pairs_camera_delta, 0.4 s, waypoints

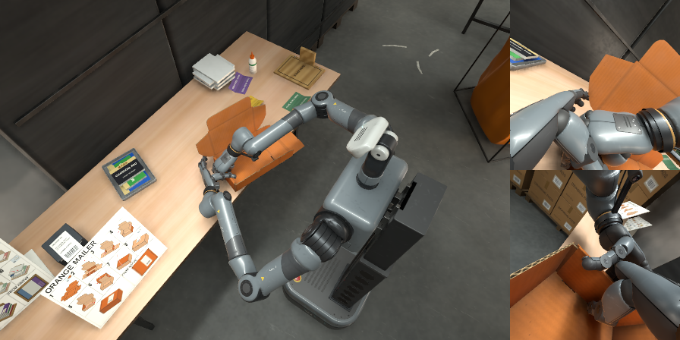R -135 22 1528, -9 45 89, -78 53 -35, 4, tips 17 38 122, 24 58 124, 6 58 123, -13 57 121. L -145 -20 1480, 57 -53 62, 81 48 -34, 96, tips 11 33 108, 31 -127 109, 6 -128 110, -20 -127 107. Base. Camera 2237, -4 -51 -86

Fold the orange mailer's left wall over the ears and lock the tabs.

R: position x=-1 y=+2 z=+0 rotation rx=+1.2 ry=-0.3 rz=-0.1 grip=-4 thumb thumb_x=+4 thumb_y=+24 thumb_z=-10 index index_x=-1 index_y=-16 index_z=-6 middle middle_x=+0 middle_y=-7 middle_z=-3 ring ring_x=+0 ring_y=-4 ring_z=-2 | L: position x=-38 y=+15 z=-33 rotation rx=+0.7 ry=-3.9 rz=-2.1 thumb thumb_x=-3 thumb_y=+0 thumb_z=-1 index index_x=+0 index_y=+2 index_z=+2 middle middle_x=+0 middle_y=+2 middle_z=+1 ring ring_x=+0 ring_y=+1 ring_z=+1 | base forward=+0 left=+0 turn_left=+0.0
